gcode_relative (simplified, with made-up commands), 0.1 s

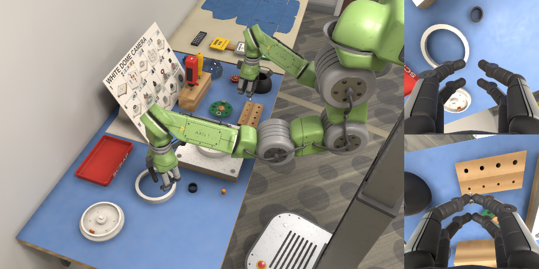R 471 -159 83, 0 0 -100, -14 99 0, 1, tips 18 -8 146, 18 8 147, -18 7 146, -18 -7 146. L 441 405 131, 0 0 -100, -96 28 0, 19, tips 18 18 146, 18 -18 146, -18 -18 146, -18 18 146. Base. Camera -27 900 1042, 38 -57 -72, -82 -57 2

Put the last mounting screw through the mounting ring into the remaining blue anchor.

T1 G91 G1 X-2.4 Y13.4 Z11.7 A0.0 B-0.1 C1.5 S0.0
T2 G91 G1 X0.0 Y0.0 Z0.0 A0.0 B0.0 C0.0 S19.7
